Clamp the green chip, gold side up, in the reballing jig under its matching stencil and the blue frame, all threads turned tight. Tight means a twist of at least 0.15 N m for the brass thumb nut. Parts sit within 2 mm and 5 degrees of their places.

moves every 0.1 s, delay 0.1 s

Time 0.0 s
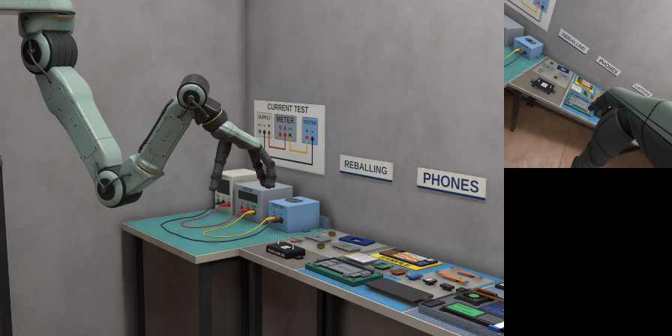C509 R493578676500600500592500539115t519487648i527625649m505626650r484626645e414582689

hold
B500500498
B499500492
B498500483
B497500475
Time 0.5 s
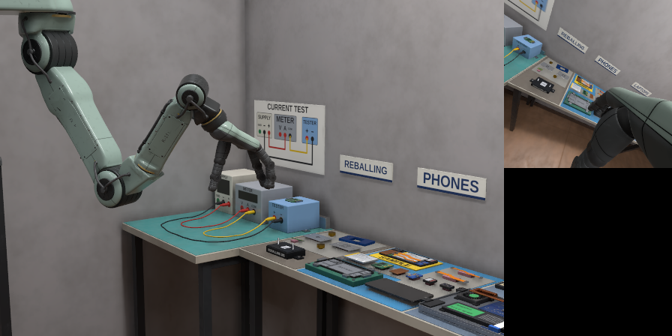C509 R492578674500600500593500537115t519487648i527625649m505626650r484626645e414582688

B496500468
R499500499 B495500461
B494500455
R500500499 B493500450
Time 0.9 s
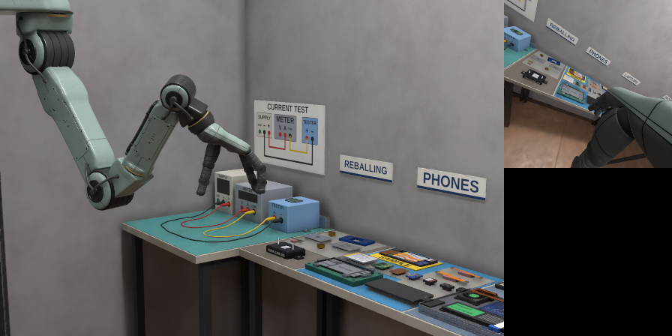C509 R485578657500600500596500527115t519487648i527625649m505626650r484626645e410582681

B493500445
B492500440
R499499500 B492500437
R499499500 B492500436
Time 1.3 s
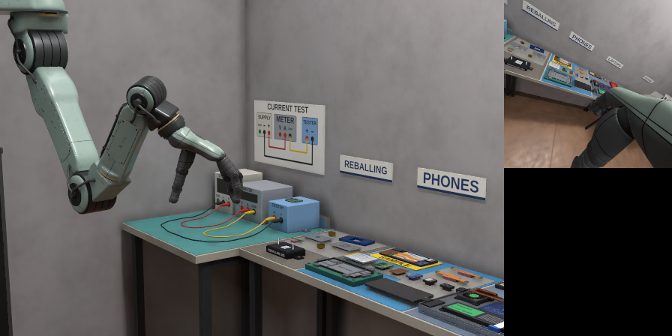C509 R471578633500600500600500510115t519487648i527625649m505626650r484626645e401582670

B492501435
B491501435
B491501436
B492500438
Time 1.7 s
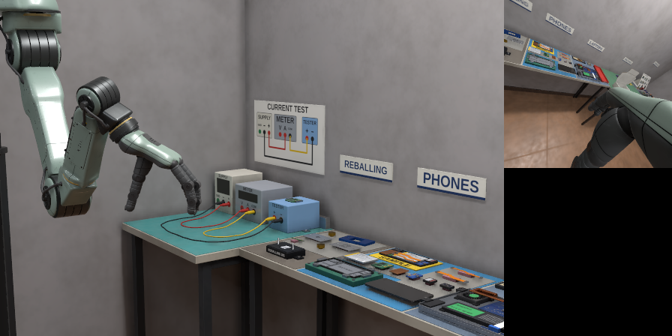C509 R450578608500600500599500490115t519487648i527625649m505626650r484626645e389582658

B493500441
B493500445
B493500450
B494500456
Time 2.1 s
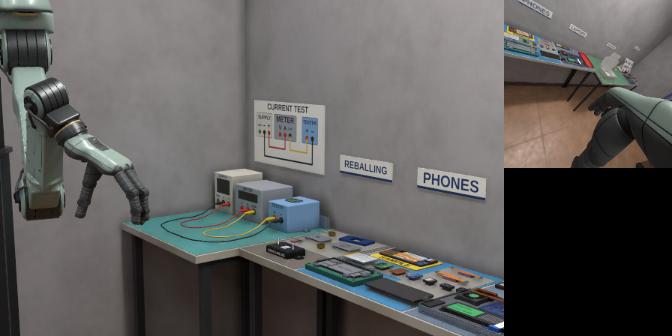C509 R427578590500600500596500472115t519487648i527625649m505626650r484626645e376582650

R500500501 B495500462
B496500469
B497500476
B498500484
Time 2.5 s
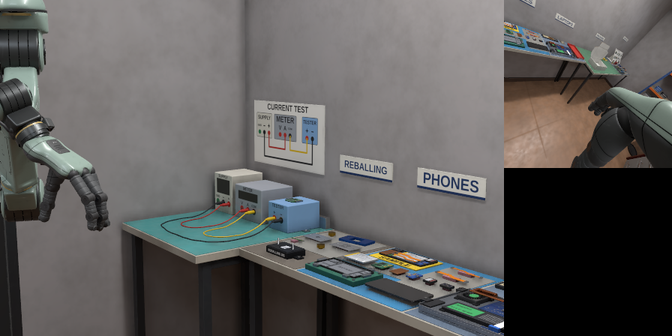C509 R411578582500600500592500462115t519487648i527625649m505626650r484626645e367582647

R502500501 B499500492
B501500499
B506500501
B512500501
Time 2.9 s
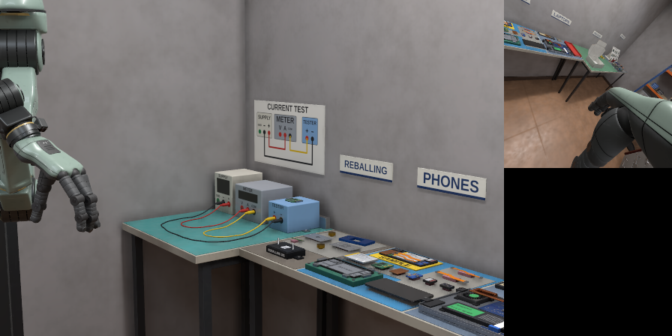C509 R409578580500600500591500460115t519487648i527625649m505626650r484626645e364582646

B519500500
B525500501
B530500501
B535500501
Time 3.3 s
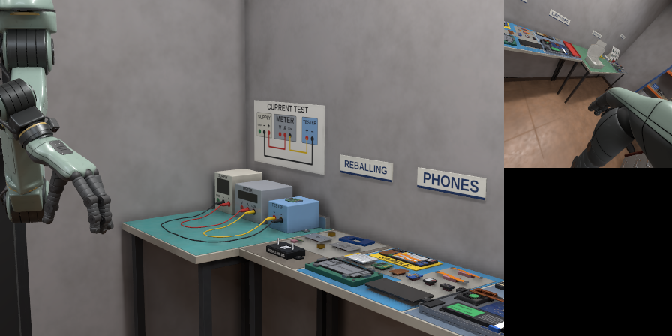C509 R417578576500600500591500460115t519487648i527625649m505626650r484626645e372582643

B540500500
B545500500
B549500500
B553500500
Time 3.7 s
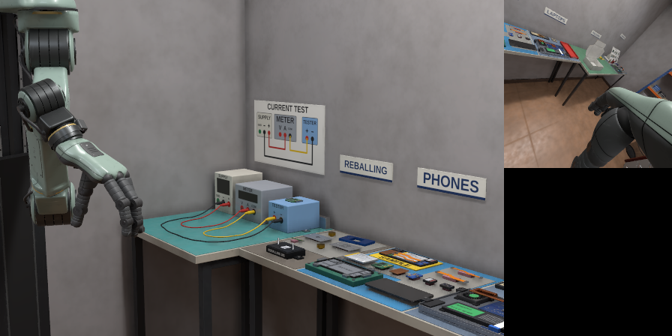C509 R434578569500600500591500460115t519487648i527625649m505626650r484626645e388582636

B556500499
B559500499
B561500499
B562500499
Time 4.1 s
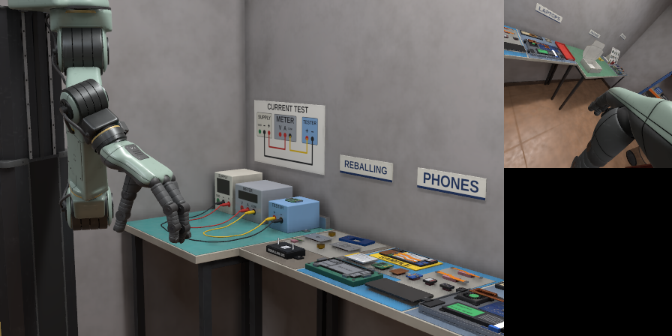C509 R458578558500600500591500459115t519487648i527625649m505626650r484626645e410582626

B563500499
B564500500
B563500500
R500500500 B562500499
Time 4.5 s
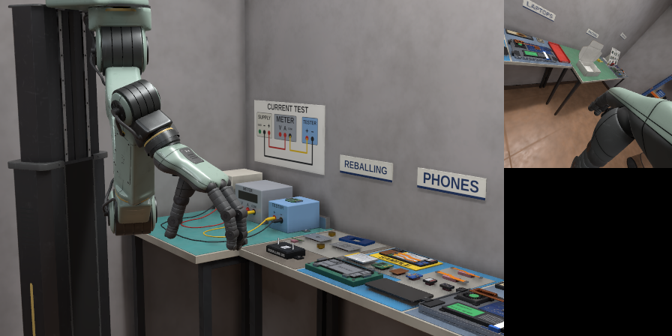C509 R484578547500600500591500459115t519487648i527625649m505626650r484626645e436582614

B561500499
B559500499
B556500499
B552500500
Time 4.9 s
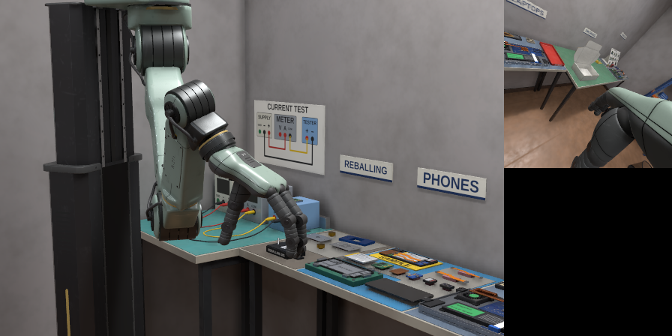C509 R508578535500600500591500459115t519487648i527625649m505626650r484626645e461582603

B549500500
B545500499
B540500499
B535500500
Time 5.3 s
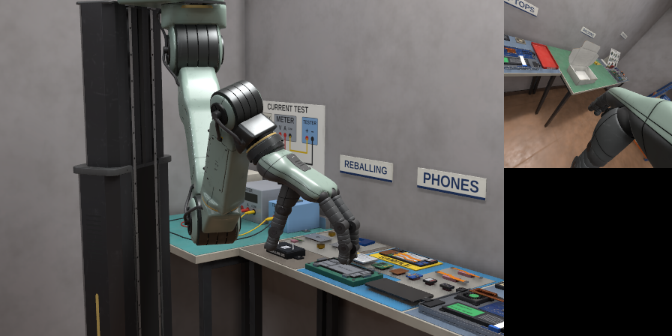C509 R527578526500600500591500459115t519487648i527625649m505626650r484626645e481582594

B530500500
B525500500
B519500500
B513500500
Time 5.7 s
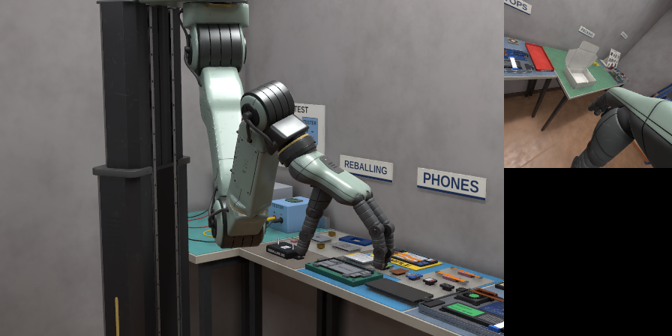C509 R539578521500600500591500459115t519487648i527625649m505626650r484626645e494582588

B507500500
B502500502
B499500511
B499500524
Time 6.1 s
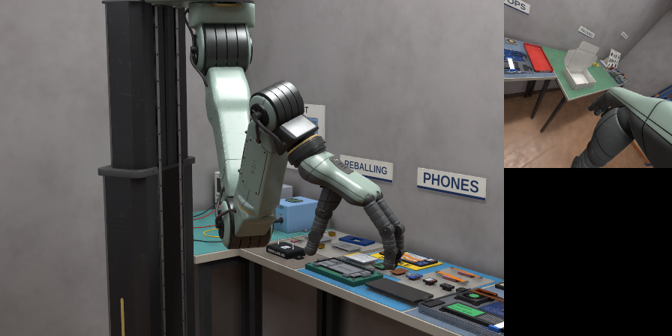C509 R542578521500600500591500459115t519487648i527625649m505626650r484626645e497582586

R501500501 B500500536
B500500545
R502500501 B500500553
B500500557
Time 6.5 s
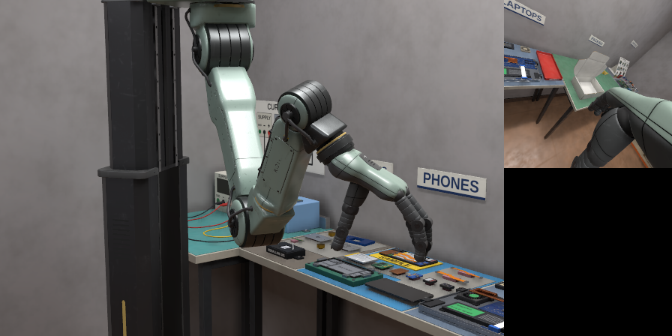C509 R556578531500600500596500471115t519487648i527625649m505626650r484626645e503582590

B500500558
R500500500 B500500557
B500500553
B500500545
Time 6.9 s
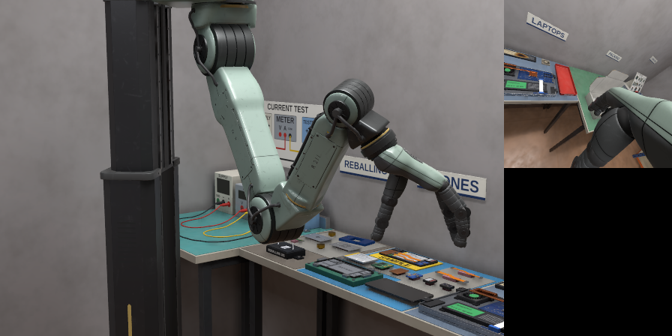C509 R576578549500600500599500488115t519487648i527625649m505626650r484626645e513582598

B500500535
B500500525
B500500513
R499500498
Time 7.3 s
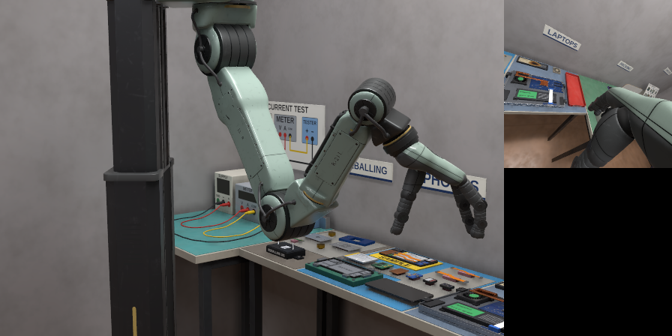C509 R585578561500600500600500498115t519487648i527625649m505626650r484626645e519582604

hold
hold
hold
hold
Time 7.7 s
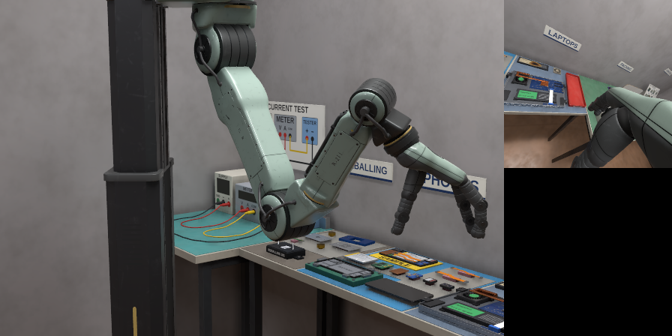C509 R585578560500600500600500498115t519487648i527625649m505626650r484626645e519582604

hold
Ri498500500m500490500r500497500
Ri496500500m500464493r500471500
Ri494500499m501438469r501436480
Ri494500499m502443451r502433450
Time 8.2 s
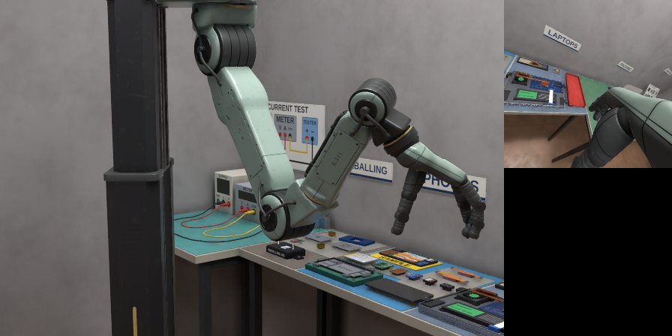C509 R585578560500600500600500498105t519487648i524625649m505598646r484605646e519582604

Rm504469451r503458443
Rr502487463
hold
Rm500499497r500499493
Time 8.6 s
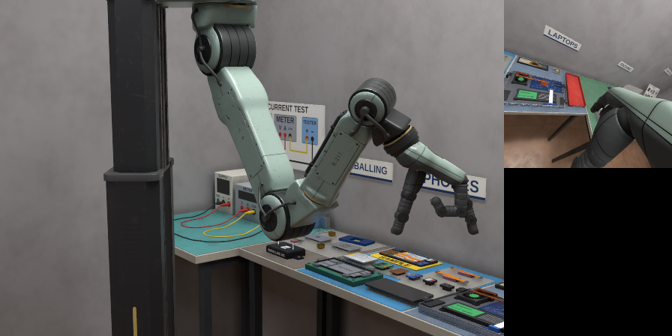C509 R585578560500600500600500498083t520487648i519625648m508553591r487548586e519582604

Rr500501494
hold
hold
hold
hold
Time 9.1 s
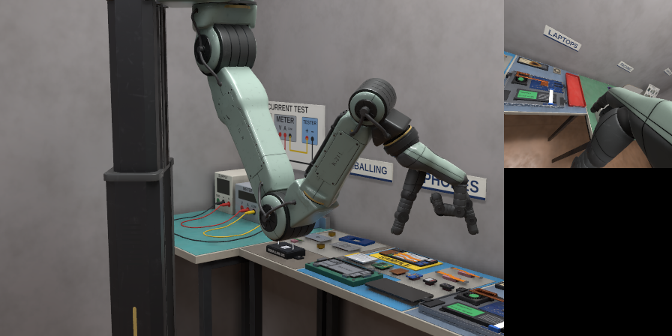C509 R585578560500600500600500498083t519487647i519625648m508552590r487549580e519582604

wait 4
R509504512501500501500t500503501i500491502
R518508525503500503500t500506501i500487502
R524511534504501504500t500509501i500486501
R526513539504501504500t500510500i500489500
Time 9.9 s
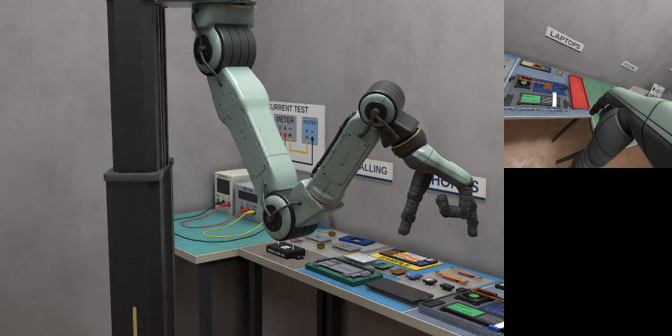C509 R590580567497600503600503498072t520492649i519614650m508552590r487549580e521583606

R525514542504501504500t500510500i500490500
R523513544504501504500t500510500i500490495
R521513545504502504500t500510500i501490489
R519513546503502504500t500509497i501493489
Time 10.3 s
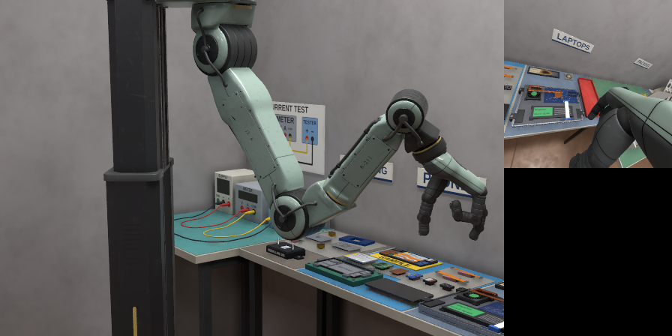C509 R601586587490599509599510496051t520505649i519598647m508552590r487549580e526585616

R517513547503501504500t500510491i501497492
R515513548502501504500t501511484i501497493
R513513548502501504500t502510493i500498500
R511512548502501504500t500511500i502488494m500500497r500500497
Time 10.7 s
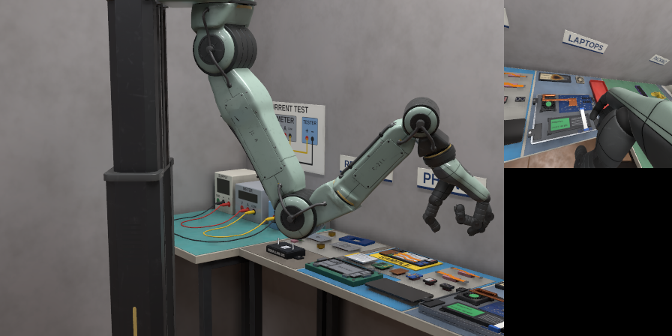C509 R607593608483598513598518495033t521519637i521592634m508552590r487549580e528587626

R509512549501502504500t499499498i500500498m500501500r500499500
R507512550501502504500t499500497i500500501r500499500
R504512551501501503500t501497492i500505499m500500502r500500502
R502511551500501503500t501498496i500502499
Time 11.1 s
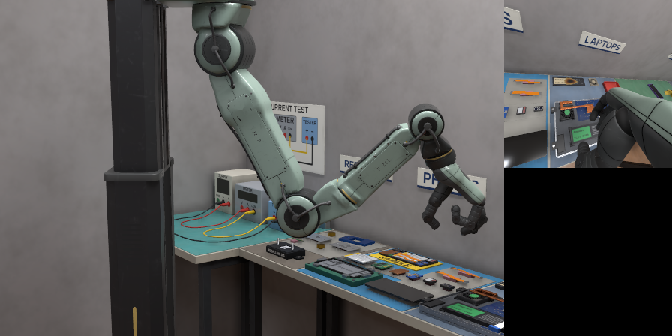C509 R611598631477596514597524492029t520523635i521589634m508553589r487548579e528588636

R500510551499502503500
R498510550499502502500t500499500
R495509550500501501500
R493509550499501501500
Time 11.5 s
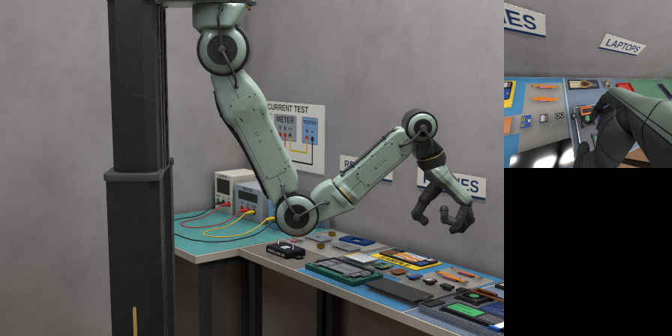C509 R610603653474596513595528489031t521521631i522591633m508552590r487548580e526590646

R490508550499502501500
R488507550499502501500
R486507550499501500500
R484507549499501499500
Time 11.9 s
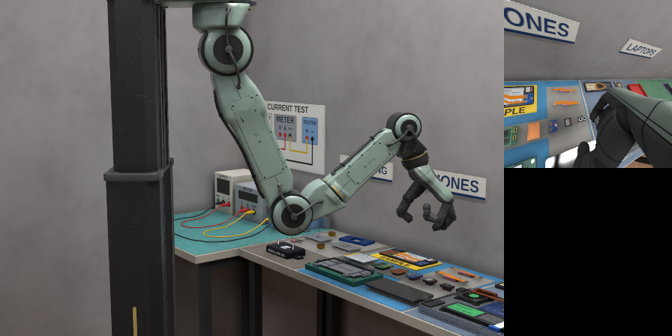C509 R605606676473595512595529486031t521521631i522591633m508552590r487548580e522592654

R482506548499501499500
R479505547499501499500
R477505546499501498500
R475506545499501498500
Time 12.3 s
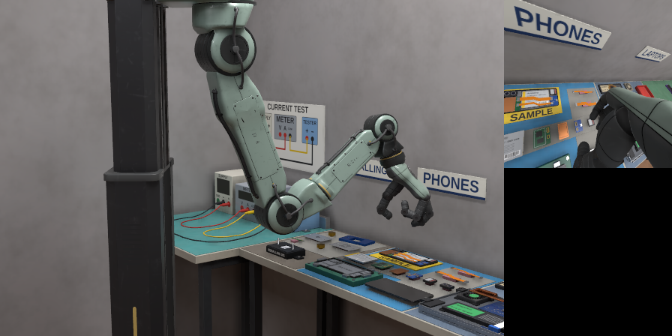C509 R596609697475596510595526484031t521521631i522591633m508552590r487548580e516593661

R472505544499501497500
R470505543499501497500
R468505541500501497500
R467505539500501496500
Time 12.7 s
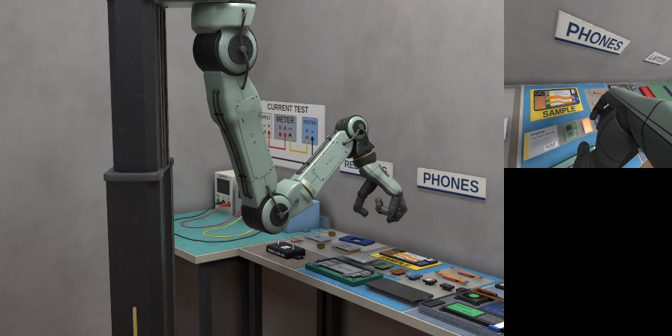C509 R583611717480598508596521482031t521521631i522591633m508552590r487548580e509594667

R465505537500500496500
R463506536501500496500
R461505535501500495500
R459505533501500495500
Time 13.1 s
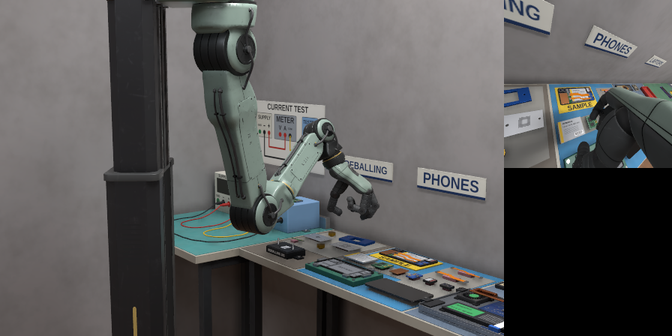C509 R567614733488599508597514481031t521521631i522591633m508552590r487548580e501595669

R457506530501499495500
R456505528501499494500
R456505525502499494500
R457505523503499494500
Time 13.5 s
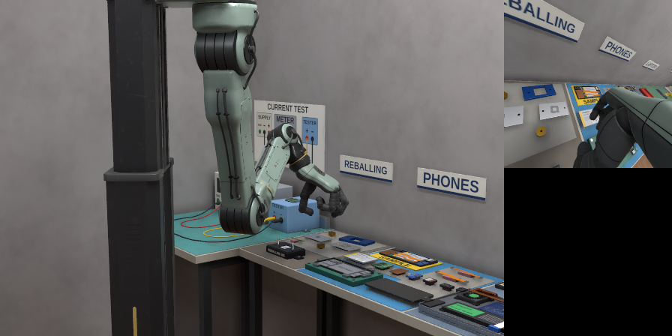C509 R548616746498600509598504481031t521521631i522591633m508552590r487548580e494596670

R465504518502498495500
R473503512502498497500
R483502507502499499500
R492501504
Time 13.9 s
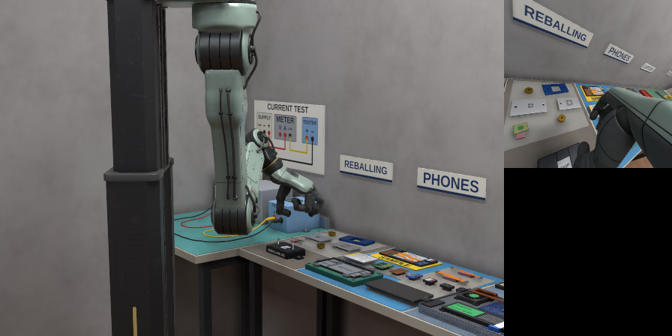C509 R534618753505599512599497483031t521521631i522591633m508552590r487548580e489596669

R497500502500500500500
hold
hold
hold
hold
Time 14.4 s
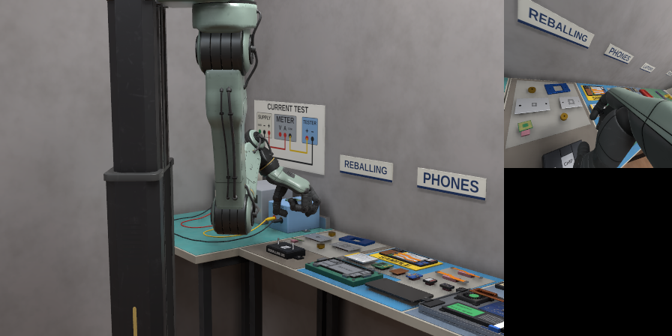C509 R532618754506599513599497483031t521521631i522591633m508552590r487548580e488596669

R501507511503504500500t501504498i501497498
R502514524506508500500t500503499i500498499r500500499
R502517531507511501500t500510498i501491498m500500497r500500497
R502517534507514502500t500501499i500499499m500500499r500500499
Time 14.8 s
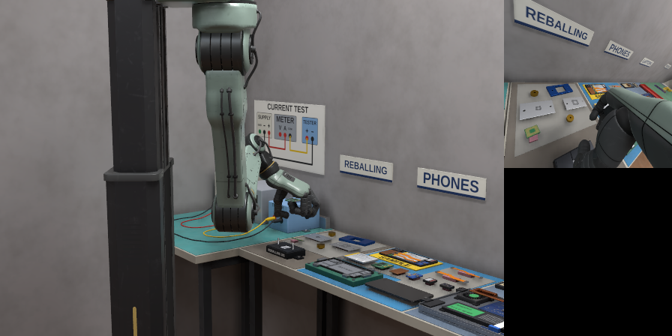C509 R533622761506598518597498475027t522524630i522588631m508552590r487548580e488596673

R502517535505515503500t501502498i501497498
R502517534503515505500t501509497i501491497m500500498r500500498
R503517531499513507500t500499500i500501501m500500501r500500501
R503515527495512508500
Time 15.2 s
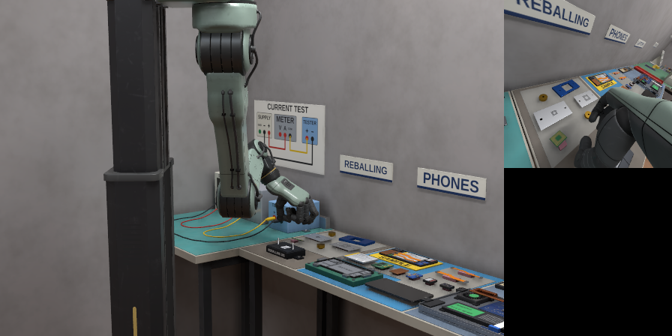C509 R533630777505597522588506454015t523532627i523580629m508553587r487548578e490590688

R503513522493510508500i499506501
R503511517492507509500
R503510512491505509500
R503510510491505508500
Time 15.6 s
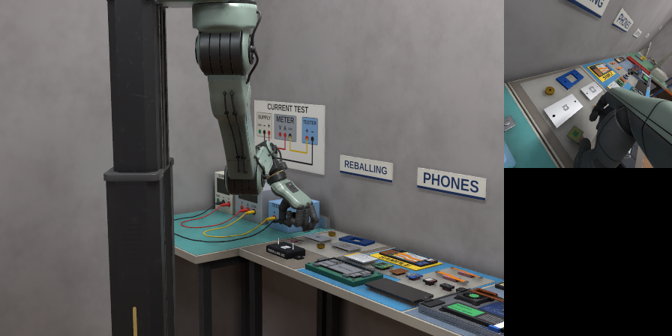C509 R534636786495599510580510441024t522526629i522586630m508552589r487548580e495579708

R502508507493504507500
R500504504496502505500
R500502501
hold
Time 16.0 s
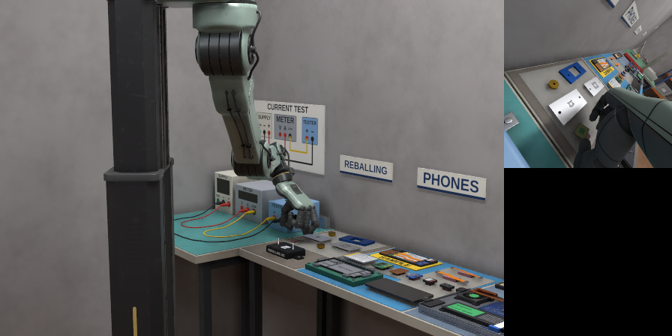C509 R534639788486599501576511436024t522526629i522586630m508552589r487548580e499569720

hold
hold
hold
hold
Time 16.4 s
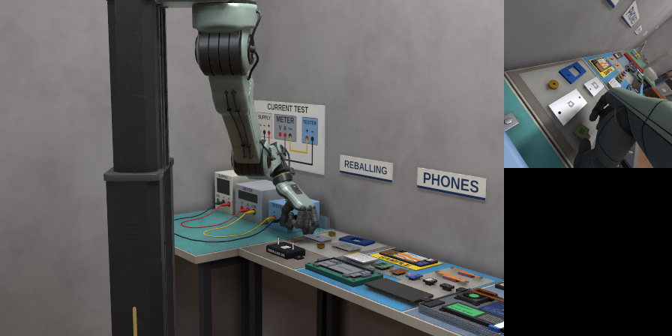C509 R535639788486599501576511436024t522526629i522586630m508552589r487548580e499568720

hold
R500504500
R501509500499500499500
R502511500
R501509500
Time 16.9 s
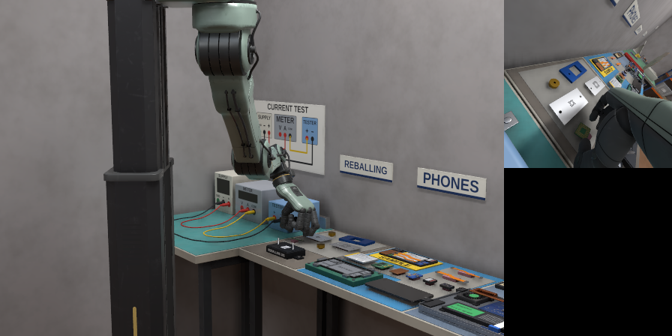C509 R535641788487599501576510436024t522526629i522586630m508552589r487548580e500568720

R500507500
R500505500
hold
R500501500
